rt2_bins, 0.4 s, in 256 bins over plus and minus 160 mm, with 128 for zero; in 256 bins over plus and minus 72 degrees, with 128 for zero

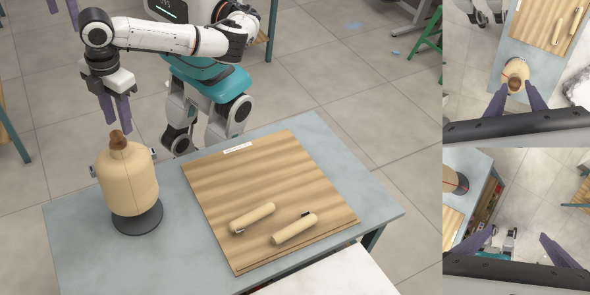R 412 -158 428, 0 0 -100, 0 -100 0, 128. L 550 298 394, 1 0 -100, -13 99 0, 46. Base. Camera 865 951 1078, -47 -46 -75, -70 71 0

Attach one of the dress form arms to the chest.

0 128 128 128 128 128 128 0 78 166 115 126 117 174 163 128 128 128
